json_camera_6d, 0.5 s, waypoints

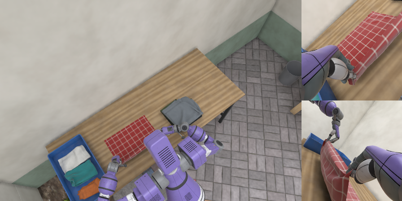R 72 287 1879, -60 42 68, -78 -13 -61, 0, tips 14 58 117, 23 55 126, 5 60 128, -13 48 122. L -235 497 1791, 20 59 78, 27 73 -62, 0, tips 15 -48 124, 22 -54 127, 3 -46 125, -13 -47 122. Base. Camera 1983, -5 -43 -90
{"right": {"position": [0.072, 0.287, 1.879], "rotation": [0.161, 0.900, -0.405, -0.784, -0.133, -0.607], "gripper": 0.000, "thumb": [0.014, 0.058, 0.117], "index": [0.023, 0.055, 0.126], "middle": [0.005, 0.060, 0.128], "ring": [-0.013, 0.048, 0.122]}, "left": {"position": [-0.235, 0.497, 1.791], "rotation": [0.942, -0.336, 0.014, 0.270, 0.733, -0.624], "gripper": 0.000, "thumb": [0.015, -0.048, 0.124], "index": [0.022, -0.054, 0.127], "middle": [0.003, -0.046, 0.125], "ring": [-0.013, -0.047, 0.122]}, "base": [0.000, 0.000, 0.000]}

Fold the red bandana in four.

{"right": {"position": [0.042, 0.243, 1.889], "rotation": [0.241, 0.905, -0.350, -0.794, -0.023, -0.607], "gripper": 0.000, "thumb": [0.019, 0.077, 0.105], "index": [0.020, 0.032, 0.114], "middle": [0.005, 0.043, 0.119], "ring": [-0.013, 0.049, 0.122]}, "left": {"position": [-0.270, 0.447, 1.806], "rotation": [0.943, -0.332, 0.012, 0.266, 0.734, -0.625], "gripper": 0.000, "thumb": [0.021, -0.087, 0.101], "index": [0.018, -0.024, 0.112], "middle": [0.006, -0.035, 0.119], "ring": [-0.013, -0.047, 0.122]}, "base": [0.000, 0.000, 0.000]}
